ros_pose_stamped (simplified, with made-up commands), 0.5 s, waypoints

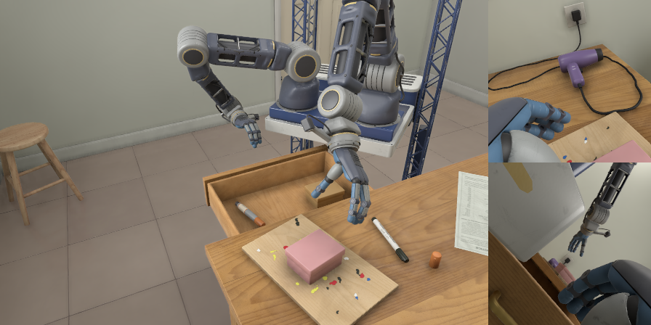R 380 -214 103, 42 57 -71, 42 57 71, 33, tips 12 17 104, 17 62 105, 3 62 105, -11 62 102. L 789 207 272, 53 -22 -82, -39 -92 -1, 81, tips 12 10 103, 18 -89 104, 3 -89 105, -11 -90 102. Camera 1370 384 755, -71 -47 -53, -52 85 -6
right_pose: {position: {x: 0.3797, y: -0.2137, z: 0.1031}, orientation: {x: 0.287, y: 0.878, z: 0.365, w: 0.118}}
right_gripper: {position: 0.0328}
right_thumb: {thumb_x: 0.0122, thumb_y: 0.0166, thumb_z: 0.1040}
right_index: {index_x: 0.0174, index_y: 0.0618, index_z: 0.1053}
right_middle: {middle_x: 0.0029, middle_y: 0.0622, middle_z: 0.1049}
right_ring: {ring_x: -0.0106, ring_y: 0.0624, ring_z: 0.1024}
left_pose: {position: {x: 0.7887, y: 0.2065, z: 0.2718}, orientation: {x: 0.934, y: -0.193, z: 0.296, w: 0.057}}
left_gripper: {position: 0.0806}
left_thumb: {thumb_x: 0.0124, thumb_y: 0.0104, thumb_z: 0.1033}
left_index: {index_x: 0.0181, index_y: -0.0885, index_z: 0.1041}
left_middle: {middle_x: 0.0034, middle_y: -0.0895, middle_z: 0.1050}
left_ring: {ring_x: -0.0106, ring_y: -0.0896, ring_z: 0.1019}

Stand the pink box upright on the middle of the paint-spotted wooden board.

right_thumb: {thumb_x: 0.0122, thumb_y: 0.0166, thumb_z: 0.1036}
right_index: {index_x: 0.0172, index_y: 0.0623, index_z: 0.1054}
right_middle: {middle_x: 0.0030, middle_y: 0.0624, middle_z: 0.1055}
right_ring: {ring_x: -0.0107, ring_y: 0.0630, ring_z: 0.1019}
left_pose: {position: {x: 0.7857, y: 0.2083, z: 0.2744}, orientation: {x: 0.934, y: -0.193, z: 0.295, w: 0.056}}
left_thumb: {thumb_x: 0.0124, thumb_y: 0.0104, thumb_z: 0.1034}
left_index: {index_x: 0.0180, index_y: -0.0887, index_z: 0.1040}
left_middle: {middle_x: 0.0035, middle_y: -0.0892, middle_z: 0.1050}
left_ring: {ring_x: -0.0106, ring_y: -0.0898, ring_z: 0.1019}
